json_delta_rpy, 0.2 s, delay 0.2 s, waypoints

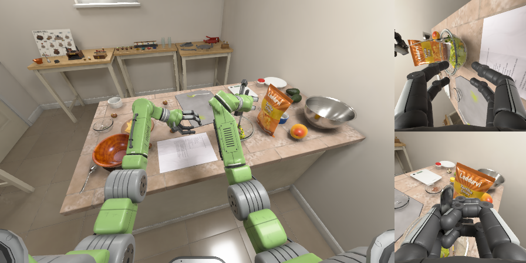R 699 -252 260, 64 -67 -38, -65 -73 20, 0, tips 20 23 117, 18 -12 83, -18 -17 87, -18 14 116. L 659 11 149, 18 -83 -53, -11 52 -85, 42, tips 19 29 147, 18 -29 147, -18 -29 147, -18 29 147. Base. Head 0 45. Camera 116 1 647, 71 0 -71, 0 -100 0

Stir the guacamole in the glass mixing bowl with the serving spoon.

{"right": {"position": {"x": 11.9, "y": 4.0, "z": -48.4}, "rotation": {"roll": 0.6, "pitch": -0.7, "yaw": 2.1}, "thumb": {"thumb_x": -0.3, "thumb_y": 9.1, "thumb_z": -11.1}, "index": {"index_x": 0.0, "index_y": -7.1, "index_z": -1.8}, "middle": {"middle_x": 0.0, "middle_y": -3.2, "middle_z": 5.2}, "ring": {"ring_x": 0.0, "ring_y": 8.1, "ring_z": -12.0}}, "left": {"position": {"x": 0.4, "y": -0.1, "z": -0.2}, "rotation": {"roll": 0.0, "pitch": -0.1, "yaw": 0.2}, "thumb": {"thumb_x": 0.0, "thumb_y": -0.7, "thumb_z": -0.1}, "index": {"index_x": 0.0, "index_y": -0.1, "index_z": -0.1}, "middle": {"middle_x": 0.0, "middle_y": -0.1, "middle_z": -0.1}, "ring": {"ring_x": 0.0, "ring_y": -0.4, "ring_z": -0.1}}, "base": {"forward": 0.0, "left": -0.1, "turn_left": 0.0}, "head": {"pan": 0.4, "tilt": -0.1}}
